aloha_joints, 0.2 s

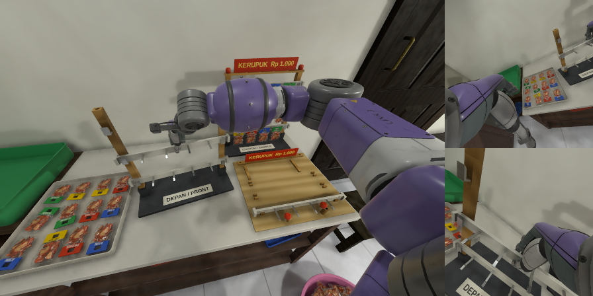R joints 118 46 -91 111 48 -68 81, 586 -120 950, 11 14 -98, 99 -9 10, 6, tips 15 37 125, 21 58 126, 4 56 125, -13 53 121. L joints 24 85 54 130 95 -101 37, 356 343 1140, 0 0 -100, -100 0 0, 96, tips 15 12 123, 21 -106 124, 4 -106 125, -13 -107 122. Torso joints 386. Base. Head -32 40. Camera 172 -45 1275, 65 -41 -64, -53 -85 0
[0.415, 1.491, 0.942, 2.271, 1.652, -1.756, 0.648, 1.00, 0.015, 0.012, 0.123, 0.021, -0.106, 0.124, 0.004, -0.106, 0.125, -0.013, -0.107, 0.122, 2.061, 0.811, -1.596, 1.937, 0.842, -1.193, 1.414, 0.06, 0.015, 0.037, 0.125, 0.021, 0.058, 0.126, 0.004, 0.056, 0.125, -0.013, 0.053, 0.121, 0.386, 0.000, 0.000, 0.000, -0.562, 0.699]

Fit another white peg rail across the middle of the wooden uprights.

[0.416, 1.491, 0.943, 2.271, 1.653, -1.756, 0.648, 1.00, 0.015, 0.012, 0.123, 0.021, -0.106, 0.124, 0.004, -0.106, 0.125, -0.013, -0.107, 0.122, 2.057, 0.811, -1.598, 1.937, 0.837, -1.191, 1.416, 0.09, 0.015, 0.035, 0.125, 0.021, 0.060, 0.126, 0.004, 0.059, 0.125, -0.013, 0.055, 0.121, 0.386, 0.000, 0.000, 0.000, -0.562, 0.699]
